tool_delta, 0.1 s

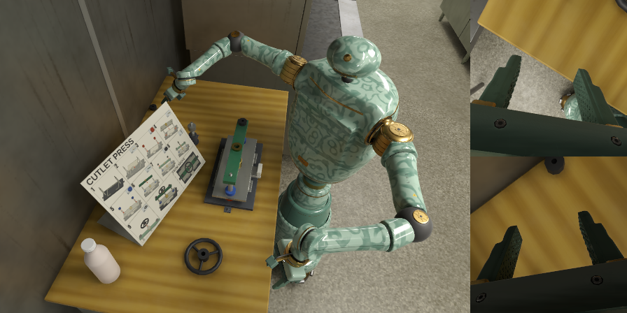R -295 962 1192, -51 81 29, 53 4 84, 63. L 144 931 339, -34 94 -7, -18 1 98, 58. Base. Camera 2051, 2 76 65, 100 -3 0

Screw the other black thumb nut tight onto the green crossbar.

R531508543508508491500 L500500500 B500500500
